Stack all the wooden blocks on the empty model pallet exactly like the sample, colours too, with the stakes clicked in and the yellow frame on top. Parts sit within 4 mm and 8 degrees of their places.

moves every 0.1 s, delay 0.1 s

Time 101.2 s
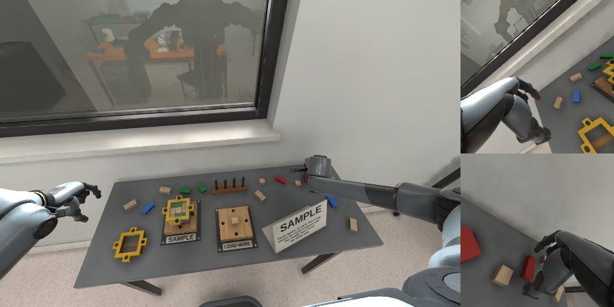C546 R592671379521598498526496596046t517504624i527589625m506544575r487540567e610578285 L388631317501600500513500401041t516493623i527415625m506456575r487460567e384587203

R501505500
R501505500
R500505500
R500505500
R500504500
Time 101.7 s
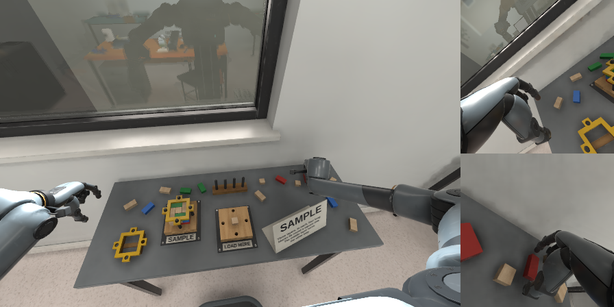C546 R592674379521598498526496596046t517504624i527589625m506544575r487540567e609579285 L388631317501600500513500401041t516493623i527415625m506456575r487460567e384587203

R500505500
R500505500e499500502
R500505499
R500500500
hold
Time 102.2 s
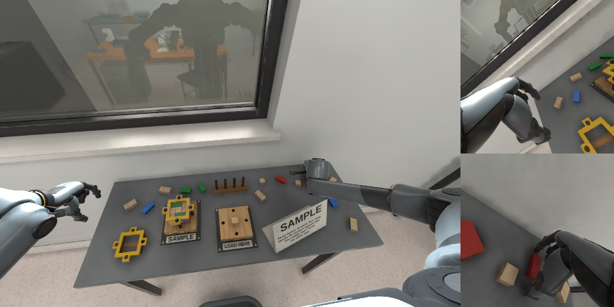C546 R592675379521598498526496596046t516504623i527589625m506544575r487540567e609580286 L388631317501600500513500401041t516493623i527415625m506456575r487460567e384587203

hold
hold
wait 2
R501498500t500503500i500497500
R502497500500499500500t500509500i499491500
Rt500512500i499488500
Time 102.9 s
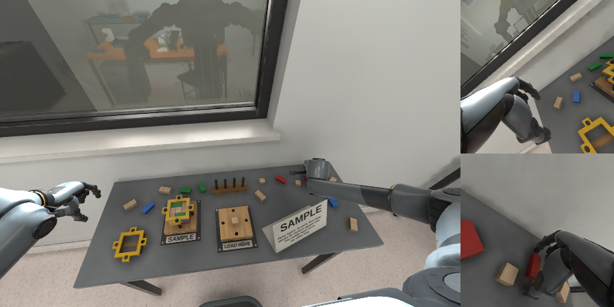C546 R592675379521598498526496596046t517504624i527588625m506544575r487540567e609579286 L388631317501600500513500401041t516493623i527415625m506456575r487460567e384587203

Rt500510500i499488500
Rt500509500i500495500
Rt500496500i500499500
Rt501500500i500495499m500500499r500500499
R500499500t501505499i499489498m500500497r500500497
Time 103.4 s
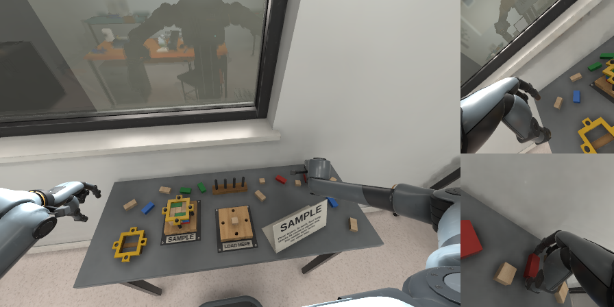C546 R592674379521598498525496597030t517515624i526577625m506544575r487540567e609579286 L388631317501600500513500401041t516493623i527415625m506456575r487460567e384587203

R500495500t501511499i499487498
R499489500t500512499i499490498m500500497r500500497
R496481498500495500500t501515499i499487498m500500497r500500497
R491475495500490500500t502515498m500500497r500500497
R480474489500483500500m500500497r500500497
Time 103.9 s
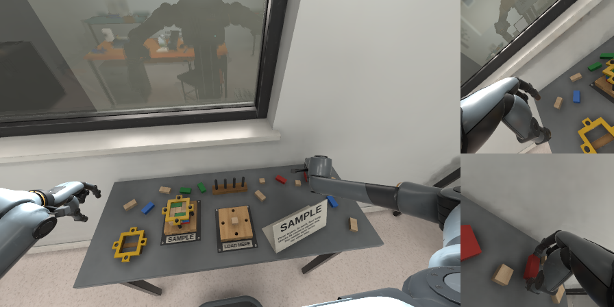C546 R592670378521598499523496597028t516514624i526573625m506544571r487540563e611576285 L388631317501600500513500401041t516493623i527415625m506456575r487460567e384587203

R467477482500478500500i499486497m500500497r500500497
R459482477499476500500
R455485475499476501500m500500497r500501498
R453489475499477501500
R451491474499477500500
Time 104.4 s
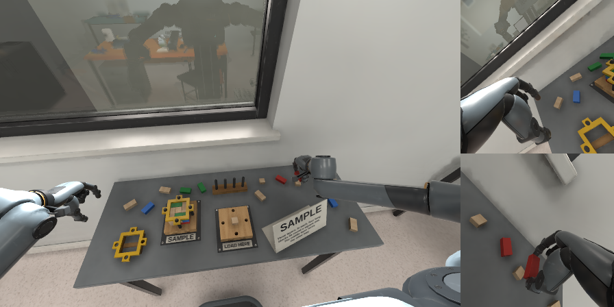C546 R574658369520598507484496599028t516515623i526574625m506544566r487541559e617566279 L388631317501600500513500401041t516493623i527415625m506456575r487460567e384587203

R451493473500477500500m500501498r500501499
R452494474500477501500e498496504
R452495473499478501500
R451495474499478501500
R451498474499478500500
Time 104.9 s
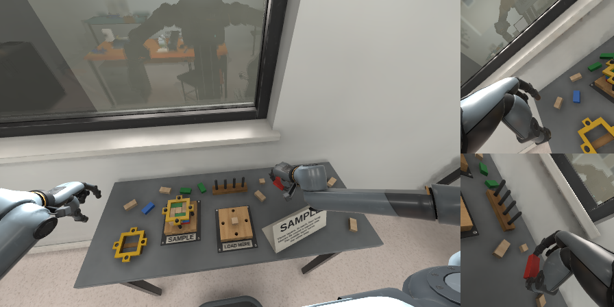C546 R547654355515598515444496583028t516515623i526574625m506545564r487542557e617565279 L388631317501600500513500401041t516493623i527415625m506456575r487460567e384587203

R451498475500478500500
R451499474499477501500
R451500474499477501500
R453502475500477500500e484504522
R454503476500476500500
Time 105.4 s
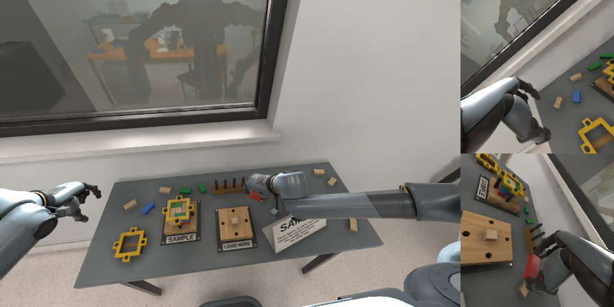C546 R521653341508598519415497552028t516515623i526574625m506545564r487542557e613568286 L388631317501600500513500401041t516493623i527415625m506456575r487460567e384587203

R460505479499478501500
R467507483499480501500
R476508487500483500500
R484508491500486500500
R492507496499491501500t504513499r500501499
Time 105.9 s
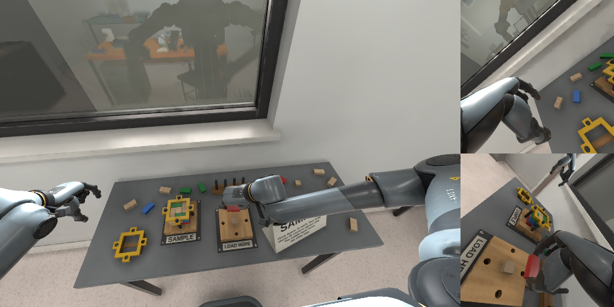C546 R500656330500598521401497515028t516515623i526574625m506545564r487542557e602569298 L388631317501600500513500401041t516493623i527415625m506456575r487460567e384587203

R497505499499495501500
R499502500500498500500
R500501499500499500500
hold
hold
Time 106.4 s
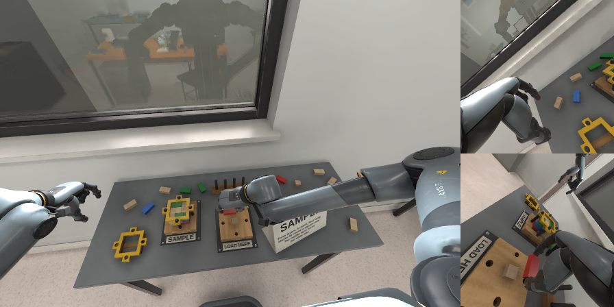C546 R498659329498598521400496505029t517514624i526574625m506545564r486543556e599568301 L388631317501600500513500401041t516493623i527415625m506456575r487460567e384587203

hold
R502504501500499500500t501514498
R503508502
R503508502
R501506500
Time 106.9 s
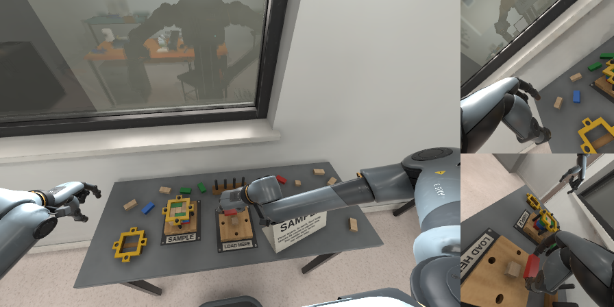C546 R499661329497598521400496504029t516514624i526574625m506545564r486543556e599569301 L388631317501600500513500401041t516493623i527415625m506456575r487460567e384587203

R500507499
R500509499
R500508499
R500506498
R501504498
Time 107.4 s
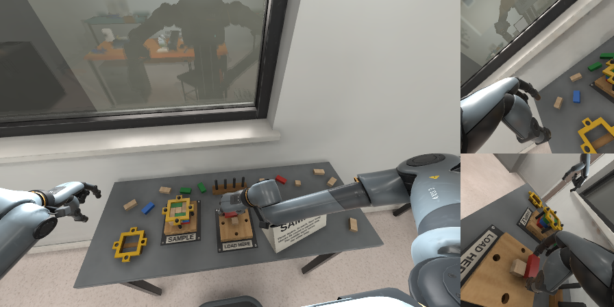C546 R499665329497598521400496504029t516514624i526574625m506545564r486543556e599572300 L388631317501600500513500401041t516493623i527415625m506456575r487460567e384587203

R501503499
R500502499
hold
R500501500
hold
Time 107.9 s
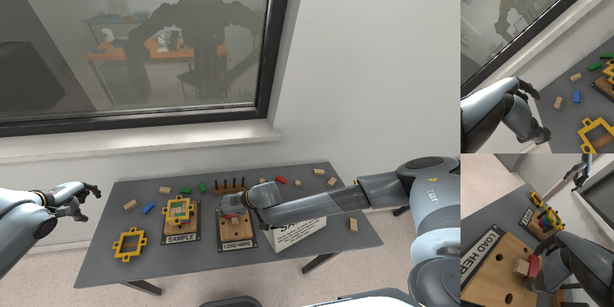C546 R499666328497598521400496504029t516514624i526574625m506545564r486543556e599574300 L388631317501600500513500401041t516493623i527415625m506456575r487460567e384587203

hold
hold
R500500500t501507500i499493499 L500500501500502499500t500506500i500494500
R500501500t500501500i500499500 L500501503500505499500t500510500i501490500
Rt500499500i500501500 L500504508500509498500
Rt500499500i500502500 L500509514499514496500
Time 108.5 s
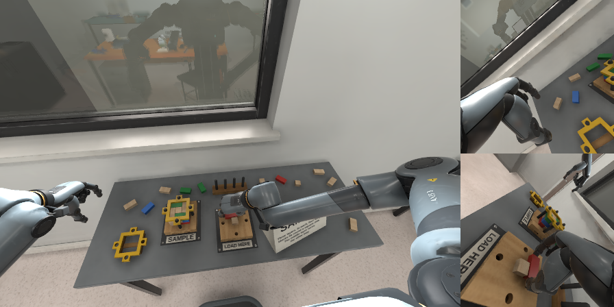C546 R499667329497598521400496504030t516513624i526574625m506545564r486543556e599574300 L388631318501600500509500400048t516498624i528410625m506456575r487460567e383586204

Rt500498500i500502500 L500515522499518495500
Rt500497500i500502500 L500520529499521495500
R500498500t501493500i501509500m500499504r500498504 L500526533498523495500
R500496500t501495500m500500506r500497506 L500531534498523494500
R500491501t501498500m500500506r500497507 L501536531498521495500
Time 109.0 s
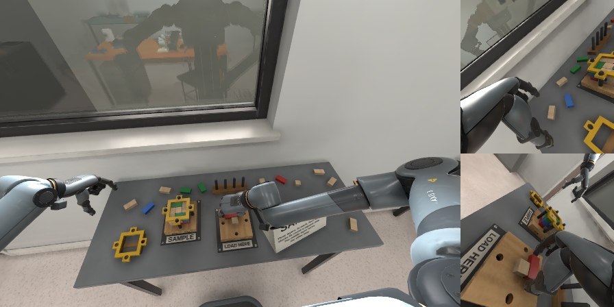C546 R499666328497598521400496504036t516509624i526579625m506545564r486542557e599574300 L388641330509599495474497403055t516503623i528405625m506456575r487460567e379585221

R501485501m500500506r500499506 L502540527498520496500
R504476503499504500500m500499505r500500504 L502539520498516497500
R509468506498509500500m500499504 L502536513499512498500
R519464512498514500500r500500501 L502530507499508499500
R529464518498517500500m500500501r500500501 L501523503499505500500
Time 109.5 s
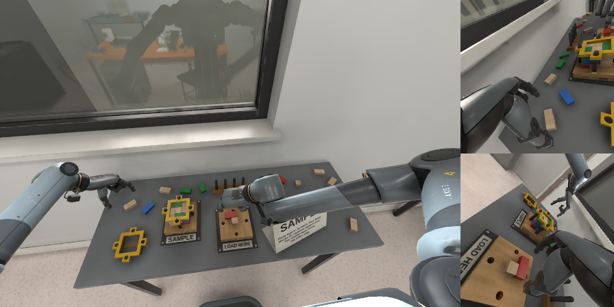C546 R501656330498598519401496510041t517507624i527585625m506544574r487540566e602566299 L389662342515598486444497417055t516503623i528405625m506456575r487460567e386594246

R537467520497519500500e522469481 L500515501500503500500
R541471521497520500500e521469478 L500509500
R544476519497520500500 L500504501
R547479517497519500500 L499502500500500501500
R549481515497519501500
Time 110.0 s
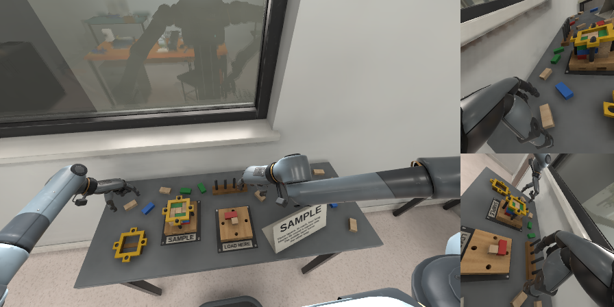C546 R521640340504599514411497545041t517507624i527585625m506544575r487540567e614552288 L389670343515598485440497420055t516503623i528405625m506456575r487460567e390596253

R551482514498520501500
R552485511498520501500
R552488507497520501500
R553489505497520502500
R553490502498521502500
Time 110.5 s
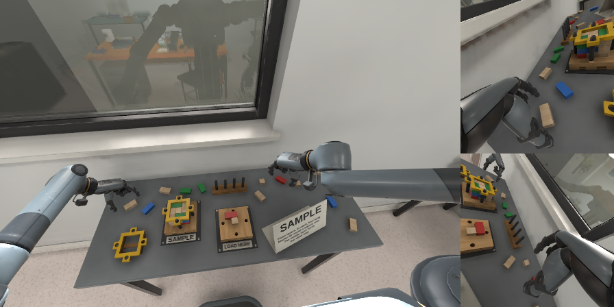C546 R549631347505600507433498574041t517507624i527585625m506544575r487540567e621540271 L389670343514598485439496420055t516503623i528405625m506456575r487460567e389596253

R552493499498521501500
R551496497498521502500
R546499495498519502500
R539502493499517502500
R528505493499515502500
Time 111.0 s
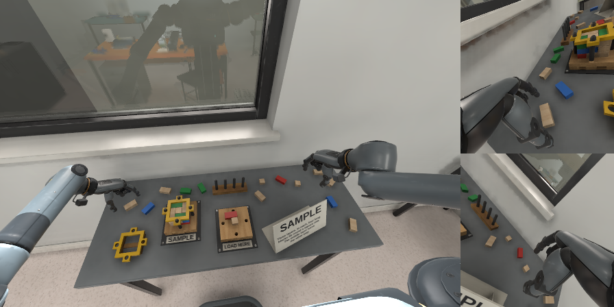C546 R574628347502600502463499593041t517507624i527585625m506544575r487540567e622531257 L389670343514598485440496420055t516503623i528405625m506456575r487460567e390596253

R520508494499512501500
R511507497500508500500
R505505499500505500500
R501503500
R500502500500501500500
